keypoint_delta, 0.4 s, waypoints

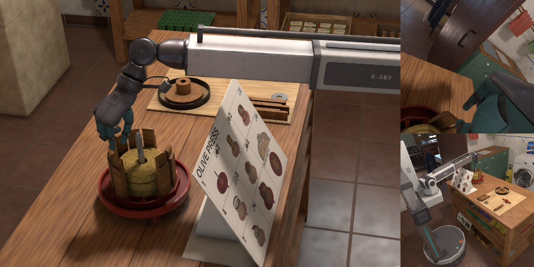R -246 921 1260, -6 100 1, -69 -3 -73, 4, tips 15 31 122, 15 64 122, 6 36 87, -9 31 78, -18 32 70. Base. Camera 1137, -3 58 81, 100 5 0

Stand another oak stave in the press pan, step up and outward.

R537472580511501497496501501t500500500i500500500m500500500r500500500l501500500 B500500500
